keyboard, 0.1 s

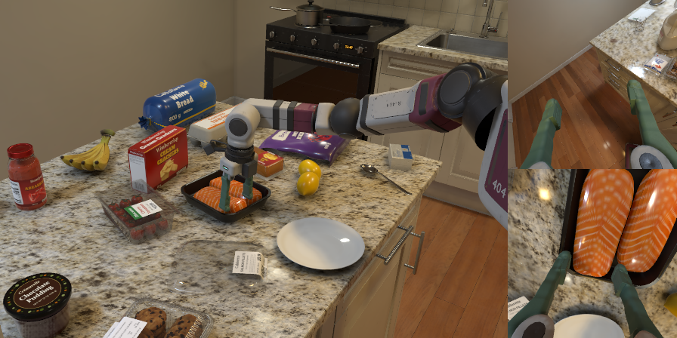R -31 652 1072, -6 100 6, 69 0 73, 65. L 254 253 278, -70 57 -43, -49 5 87, 100. Camera 709, 1 47 88, 100 -2 0

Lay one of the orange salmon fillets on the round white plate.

R> d2 w2 z4
